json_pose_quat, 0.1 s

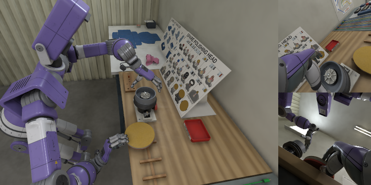R 399 -253 22, 97 21 10, -11 7 99, 14, tips 15 32 124, 21 62 125, 4 61 124, -13 60 122. L 532 -60 169, 0 0 -100, -94 35 0, 96, tips 15 27 114, 21 -121 115, 4 -121 116, -13 -122 112. Base. Camera 369 -699 703, 15 75 -65, 98 -17 3
{"right": {"position": [0.399, -0.253, 0.022], "rotation": [0.492, 0.399, 0.540, 0.554], "gripper": 0.014, "thumb": [0.015, 0.032, 0.124], "index": [0.021, 0.062, 0.125], "middle": [0.004, 0.061, 0.124], "ring": [-0.013, 0.060, 0.122]}, "left": {"position": [0.532, -0.060, 0.169], "rotation": [0.001, -0.571, 0.821, -0.001], "gripper": 0.096, "thumb": [0.015, 0.027, 0.114], "index": [0.021, -0.121, 0.115], "middle": [0.004, -0.121, 0.116], "ring": [-0.013, -0.122, 0.112]}, "base": [0.000, 0.000, 0.000]}

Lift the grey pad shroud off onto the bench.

{"right": {"rotation": [0.490, 0.402, 0.542, 0.553], "gripper": 0.013, "thumb": [0.015, 0.032, 0.123], "index": [0.022, 0.062, 0.125], "middle": [0.004, 0.062, 0.124], "ring": [-0.013, 0.061, 0.122]}, "left": {"position": [0.531, -0.060, 0.153], "rotation": [-0.003, -0.571, 0.821, 0.002], "middle": [0.004, -0.122, 0.116], "ring": [-0.013, -0.122, 0.111]}}
